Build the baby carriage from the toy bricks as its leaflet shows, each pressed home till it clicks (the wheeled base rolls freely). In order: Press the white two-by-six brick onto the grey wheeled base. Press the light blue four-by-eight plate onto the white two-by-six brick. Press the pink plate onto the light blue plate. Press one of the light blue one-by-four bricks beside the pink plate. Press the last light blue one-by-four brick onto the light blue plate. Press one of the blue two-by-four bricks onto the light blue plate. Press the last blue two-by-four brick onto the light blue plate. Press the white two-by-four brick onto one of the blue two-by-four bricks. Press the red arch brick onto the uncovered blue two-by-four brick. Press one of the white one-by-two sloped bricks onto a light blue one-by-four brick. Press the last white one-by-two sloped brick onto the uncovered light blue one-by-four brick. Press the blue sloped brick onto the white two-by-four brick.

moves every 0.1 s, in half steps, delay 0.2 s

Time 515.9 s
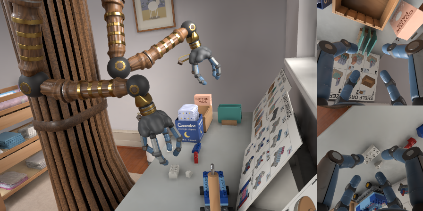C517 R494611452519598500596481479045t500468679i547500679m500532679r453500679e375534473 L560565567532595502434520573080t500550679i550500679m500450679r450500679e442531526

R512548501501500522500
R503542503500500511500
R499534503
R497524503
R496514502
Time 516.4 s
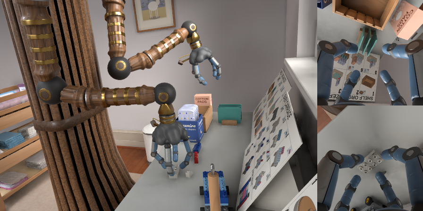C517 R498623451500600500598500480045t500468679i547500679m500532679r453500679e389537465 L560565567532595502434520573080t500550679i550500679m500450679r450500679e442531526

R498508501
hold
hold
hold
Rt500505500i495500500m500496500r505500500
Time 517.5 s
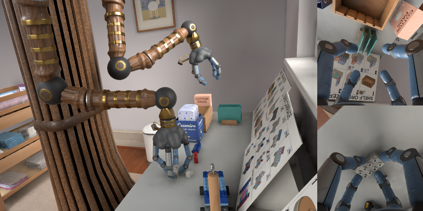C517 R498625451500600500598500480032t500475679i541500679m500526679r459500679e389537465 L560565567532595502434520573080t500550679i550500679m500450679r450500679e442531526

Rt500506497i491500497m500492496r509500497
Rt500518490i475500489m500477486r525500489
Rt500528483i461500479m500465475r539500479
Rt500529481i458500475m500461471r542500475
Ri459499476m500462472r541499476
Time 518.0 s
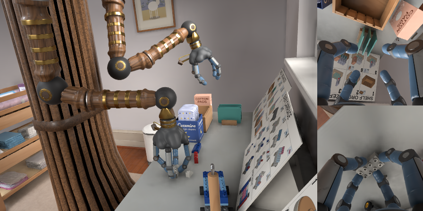C517 R498625451500600500598500480026t500477678i539500679m500522678r462500679e389537465 L560565567532595502434520573080t500550679i550500679m500450679r450500679e442531526

Rt500528482
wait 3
R496492502500502500500
R497476499499506498500
R502462495499518494500
R509454485501534488500
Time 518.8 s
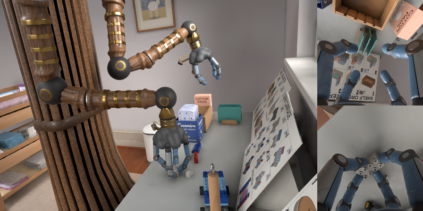C517 R498623451500600500598500478025t500478678i538501678m500522678r462500678e388537466 L560565567532595502434520573080t500550679i550500679m500450679r450500679e442531526

R519450474502548484500
R529452463503556481500
R538454452504562480500
R543456448507564482500
R546458446510564487500
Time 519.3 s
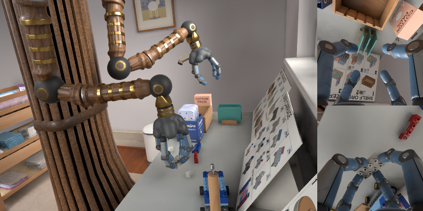C517 R504610444513599498580489441025t500478678i538501678m500522678r462500678e386537468 L560565567532595502434520573080t500550679i550500679m500450679r450500679e442531526

R550462445510564493500
R551470442510564502500
R551478442511564510500
R548484446512560517500
R542492451510552517500
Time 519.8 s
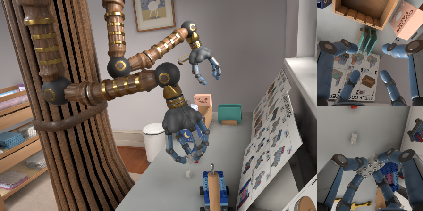C517 R518599428517599497530492405025t500478678i538501678m500522678r462500678e402538458 L560565567532595502434520573080t500550679i550500679m500450679r450500679e442531526

R533500461507542515500
R523504472506530513500
R514506483504520509500
R507506490502510504500
R501504497
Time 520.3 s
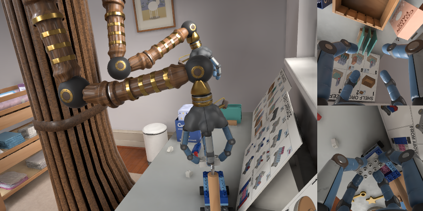C517 R527598416501600500489500401025t500478678i538501678m500522678r462500678e419536444 L560565566532595502434520573080t500550679i550500679m500450679r450500679e441531526

R498504501500500500500
hold
hold
hold
R498518501
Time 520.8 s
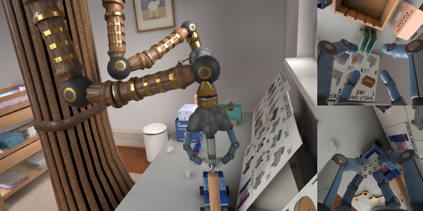C517 R528599416500600500486500401025t500478678i538501678m500522678r462500678e420536443 L560565567532595502434520573080t500550679i550500679m500450679r450500679e441531526

R498532501
R498532501
R498524501
R496516502
R496510502
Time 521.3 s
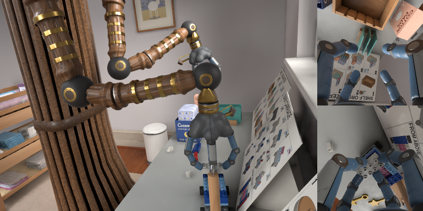C517 R528604415500600501486500401025t500478678i538501678m500522678r462500678e421536443 L560565567532595502434520573080t500550679i550500679m500450679r450500679e441531526

R496510502
R498512501t500527483i459498476
R496522502
R497532503
R497530503t500528482i459500477r541500477
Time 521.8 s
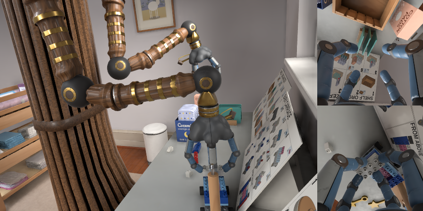C517 R528606415500600500486500401024t500478678i538500678m500522677r462500678e421536443 L560565567532595502434520573080t500550679i550500679m500450679r450500679e441531526

R496524502500500500500
R496514502
R497506503
R497504503
hold
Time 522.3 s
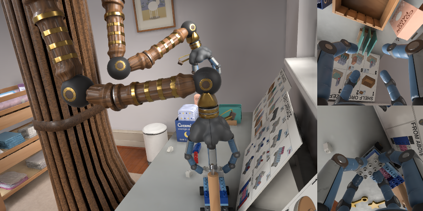C517 R528606415500600500486500401024t500478678i538501678m500522678r462500678e421536443 L560565566532595502434520573080t500550679i550500679m500450679r450500679e442531526

hold
hold
hold
hold
hold
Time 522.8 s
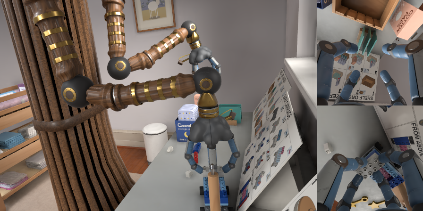C517 R528606415500600500486500401024t500478678i538501678m500522678r462500678e420536443 L560565567532595502434520573080t500550679i550500679m500450679r450500679e441531526

R498504510
R499504518
R501504528
R503504536
R501504537
R500504530
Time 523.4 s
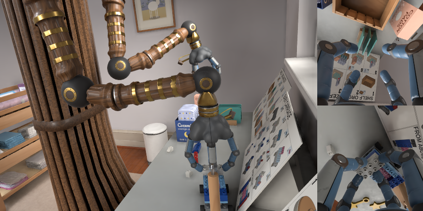C517 R529606420500600500486500401024t500478678i538501678m500522678r462500678e420536444 L560565567532595502434520573080t500550679i550500679m500450679r450500679e441531526

R500504520
hold
R497504503
hold
hold
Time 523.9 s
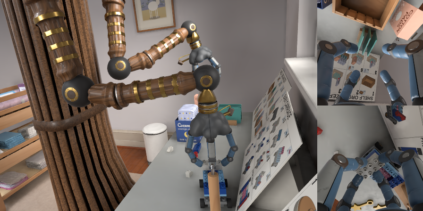C517 R530606425500600500486500401024t500478678i538501678m500522678r462500678e420536445 L560565567532595502434520573080t500550679i550500679m500450679r450500679e441531526

R497502503t500515492i478500490m500479488r522500490
R497498503t500501500i499500500m500499500r501500500
R496496502t500499500i501500500m500501500r499500500
R496494502t500499500i501500500r499500500
R496482506t500498499i501500499m500501499r499500499
R495472513498498496500t500498499i501500499m500501499r498500499
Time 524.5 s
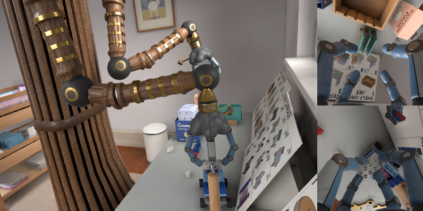C517 R530605425500600500486500401029t500476679i541501679m500525679r460501679e420536445 L560565567532595502434520573080t500550679i550500679m500450679r450500679e441531526

R488478542497496488500t500486500i508499500m500513500r492500500
R481492574498494481500t500481501i514499501m500519501r486499501
R476500598496494476500t500479501i517499501m500522501r483499501
R473504611495494474500t500481500i518500500m500521500r482500500
R473512617494492481500t500484500i516500500m500517500r484500500
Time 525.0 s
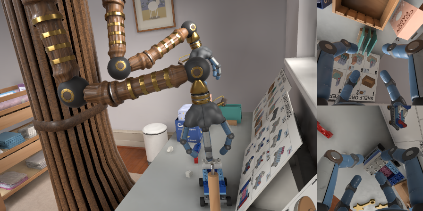C517 R528600436511599499488500401060t500459679i551500679m500539678r449500679e408538454 L560565566531595502434520573080t500550679i550500679m500450679r450500679e441531526

R475518616490492493500i509500500m500511500r491500500
R476522614484494509500i502500500r498500500
R480526612479496521500i498500500r502500500
R483526600476496524500i496500500r504500500
R485524579478498523500i496500500r504500500
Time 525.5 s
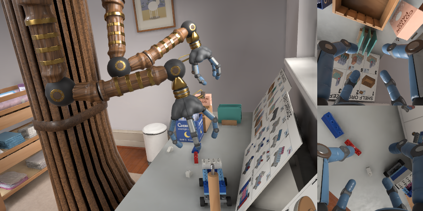C517 R522603467516598489494490401099t500440679i567500679m500559679r433500679e404538459 L560565567532595502434520573080t500550679i550500679m500450679r450500679e442531526

R487516554484500518500i496500500r505500500e629482464
R492508530492500512500i496500500r504500500e604482473
R493506510499500507500r503500500
Ri498500500
hold
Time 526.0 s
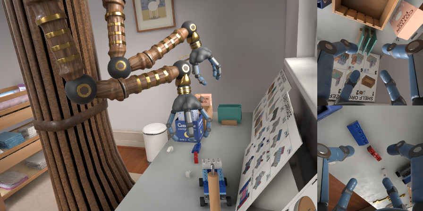C517 R519607483500596473498473404099t500440679i561500679m500559679r439500679e420537455 L560565567531595502434520573080t500550679i550500679m500450679r450500679e441531526

hold
hold
hold
hold
R495504498
hold
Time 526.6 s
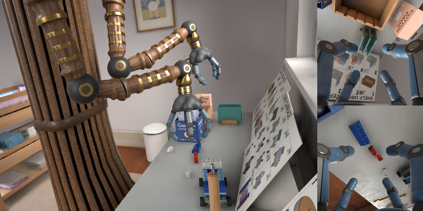C517 R519607483500597474498474403099t500440679i560500679m500559679r440500679e420537455 L560565567531595502434520573080t500550679i550500679m500450679r450500679e441531526

hold
hold
R495512498
R495522498
R495532498
R496538500500498500500
